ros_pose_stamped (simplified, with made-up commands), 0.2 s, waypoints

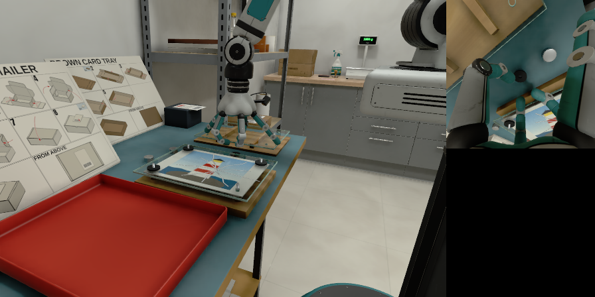R 475 137 50, 0 0 -100, -10 100 0, 40, tips 0 -28 133, 112 -36 130, 16 22 133, -16 22 133, -112 -36 130. Base. Camera 116 820 315, 48 -81 -34, -86 -51 3
pose: {position: {x: 0.4753, y: 0.1365, z: 0.0503}, orientation: {x: -0.049, y: 0.999, z: -0.002, w: 0.001}}
gripper: {position: 0.0396}
thumb: {thumb_x: 0.0000, thumb_y: -0.0283, thumb_z: 0.1328}
index: {index_x: 0.1119, index_y: -0.0364, index_z: 0.1299}
middle: {middle_x: 0.0162, middle_y: 0.0221, middle_z: 0.1326}
ring: {ring_x: -0.0163, ring_y: 0.0224, ring_z: 0.1328}
little: {little_x: -0.1120, little_y: -0.0363, little_z: 0.1296}
base: {forward: 0.0000, left: 0.0000, turn_left: 0.000}

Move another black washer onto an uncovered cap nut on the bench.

pose: {position: {x: 0.4785, y: 0.1461, z: 0.0869}, orientation: {x: -0.049, y: 0.999, z: -0.002, w: 0.000}}
gripper: {position: 0.0393}
thumb: {thumb_x: 0.0000, thumb_y: -0.0277, thumb_z: 0.1327}
index: {index_x: 0.1124, index_y: -0.0367, index_z: 0.1297}
middle: {middle_x: 0.0160, middle_y: 0.0220, middle_z: 0.1325}
ring: {ring_x: -0.0157, ring_y: 0.0221, ring_z: 0.1328}
little: {little_x: -0.1117, little_y: -0.0360, little_z: 0.1300}
base: {forward: 0.0001, left: 0.0000, turn_left: 0.000}
